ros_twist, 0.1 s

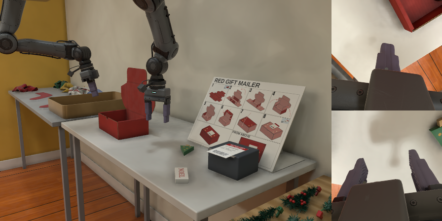R 371 -277 114, 0 1 -100, 44 -90 -1, 70. L 296 177 162, 19 -19 -96, -70 -71 0, 0. Base. Camera -269 -1239 392, 57 80 -21, 82 -58 0

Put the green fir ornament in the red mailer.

right_twist: {linear: {x: 0.102, y: -0.193, z: -0.028}, angular: {x: 0.00, y: 0.01, z: 0.47}}
right_gripper: {position: 0.074}
left_twist: {linear: {x: 0.000, y: 0.000, z: 0.000}, angular: {x: 0.00, y: 0.00, z: 0.00}}
left_gripper: {position: 0.000}
cmd_vel: {linear: {x: 0.000, y: 0.000}, angular: {z: 0.00}}
